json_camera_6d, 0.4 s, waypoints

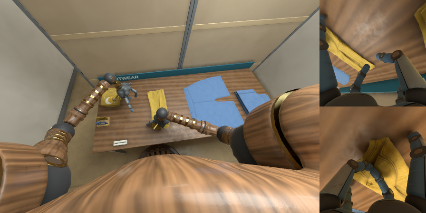R 12 149 991, -1 36 93, -16 -92 35, 0, tips 0 -11 171, 128 0 171, 0 2 165, -128 0 171. L -253 -88 984, 33 37 87, -93 29 23, 35, tips 0 27 179, 146 0 157, 0 -27 179, -145 0 158. Base. Camera 969, 0 -45 -89
{"right": {"position": [0.012, 0.149, 0.991], "rotation": [-0.988, 0.143, -0.066, -0.157, -0.922, 0.355], "gripper": 0.000, "thumb": [0.000, -0.011, 0.171], "index": [0.128, 0.000, 0.171], "middle": [0.000, 0.002, 0.165], "ring": [-0.128, 0.000, 0.171]}, "left": {"position": [-0.253, -0.088, 0.984], "rotation": [0.162, 0.882, -0.443, -0.930, 0.287, 0.231], "gripper": 0.035, "thumb": [0.000, 0.027, 0.179], "index": [0.146, 0.000, 0.157], "middle": [0.000, -0.027, 0.179], "ring": [-0.145, 0.000, 0.158]}, "base": [0.000, 0.000, 0.000]}

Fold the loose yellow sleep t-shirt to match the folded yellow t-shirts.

{"right": {"position": [0.012, 0.146, 0.992], "rotation": [-0.988, 0.140, -0.072, -0.156, -0.925, 0.346], "gripper": 0.011, "thumb": [0.000, -0.019, 0.178], "index": [0.140, 0.000, 0.162], "middle": [0.000, 0.017, 0.178], "ring": [-0.138, 0.000, 0.165]}, "left": {"position": [-0.253, -0.088, 0.984], "rotation": [0.162, 0.882, -0.444, -0.930, 0.287, 0.231], "gripper": 0.035, "thumb": [0.000, 0.027, 0.179], "index": [0.145, 0.000, 0.157], "middle": [0.000, -0.027, 0.179], "ring": [-0.146, 0.000, 0.158]}, "base": [0.000, 0.000, 0.000]}
